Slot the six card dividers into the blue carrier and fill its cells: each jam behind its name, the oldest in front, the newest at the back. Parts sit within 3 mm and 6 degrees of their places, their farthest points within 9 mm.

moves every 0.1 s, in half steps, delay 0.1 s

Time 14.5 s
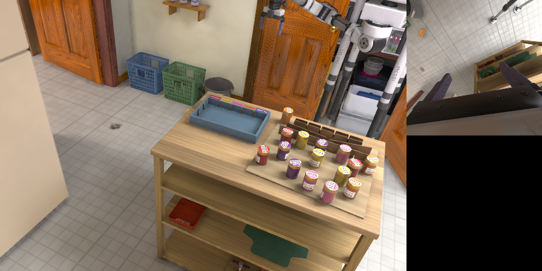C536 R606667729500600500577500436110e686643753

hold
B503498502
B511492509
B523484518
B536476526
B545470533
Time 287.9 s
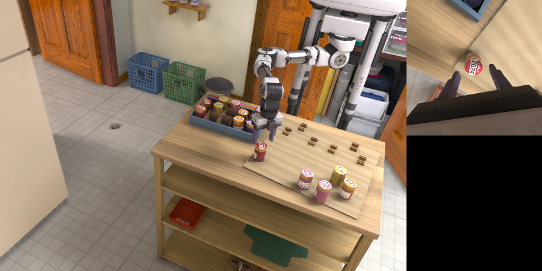C536 R573709524500600500594500535066e581658613

R500514500
R500538500
R500550500
R500544500
R500526500
hold
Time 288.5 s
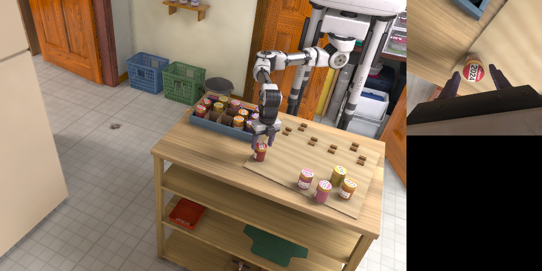C536 R573718524500600500594500535066e581664613

hold
hold
R500500500500500500460
R500500500500500500460
R500500500500500500460
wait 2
R500500500500500500460
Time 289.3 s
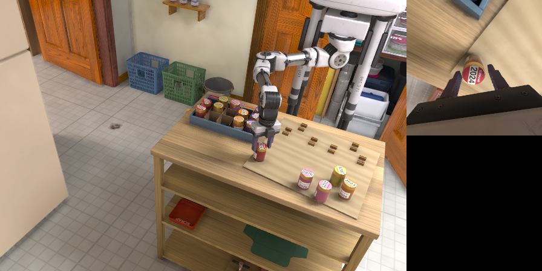C536 R573719524500600500594500535048e581664614

R500500500500500500490
R500500500500500500490
R500492500500500500490
R499476502
R491452514e496468514
R480432537
R466420562
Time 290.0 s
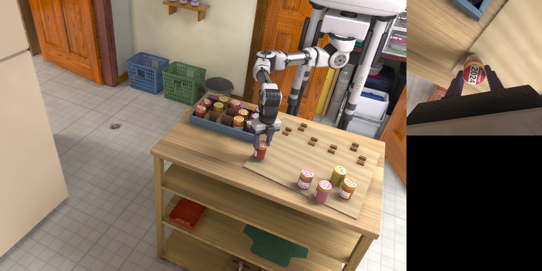C536 R572713525500600500594500535047e581659616

R460422579
R454430587
R453438590e496468573
R451450594e500474575
R448470599e503486586
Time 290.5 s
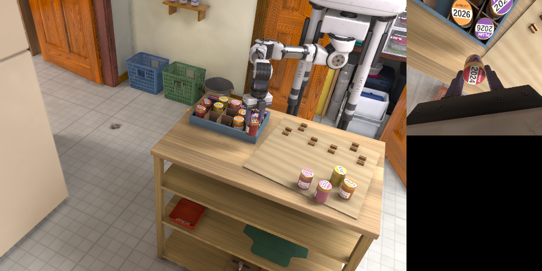C536 R562695546500600500594500535047e579652635

R446486605e506498585
R445494607e510498582
R445498607e513504579
R443496606e517502577
R443496606e518502570
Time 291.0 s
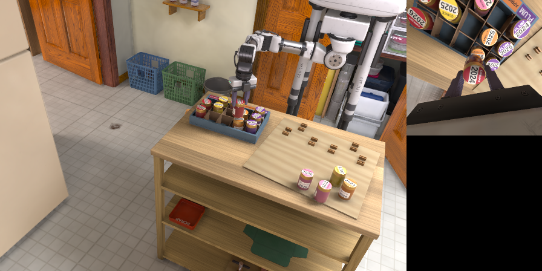C536 R548693572500600500594500535047e582652656

R446496605e518504564
R446496605e522486561
R445498607e525470559
R445496607e524472551
R446494605e520492543
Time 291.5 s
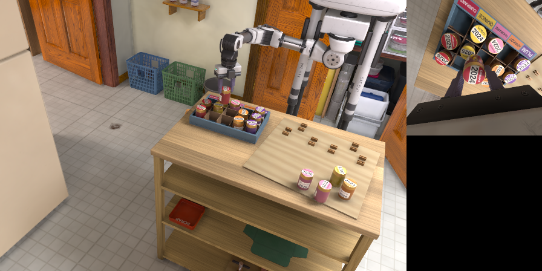C536 R534692598500600500594500535047e587649671

R451502594e517500535
R458510580
R471518557
R484522530
R494518513
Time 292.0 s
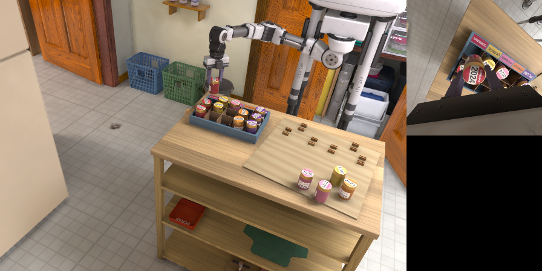C536 R524694618500600500594500535047e590651678

R499508502
hold
hold
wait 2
R500522500
R500548500
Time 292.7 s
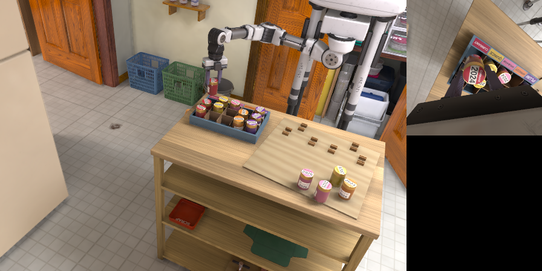C536 R523696619500600500594500535047e590652678

R500574500e500532504
R498580499
R500574500
R500558500
R500536500
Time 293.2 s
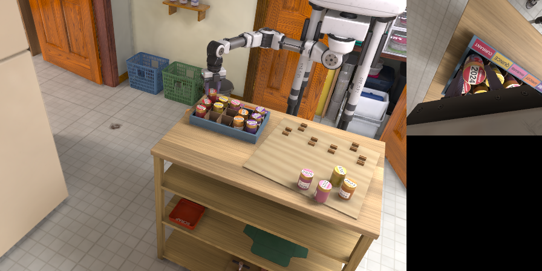C536 R523714619500600500594500535047e590661679

R502518501500500500519
R502506501
hold
hold
hold
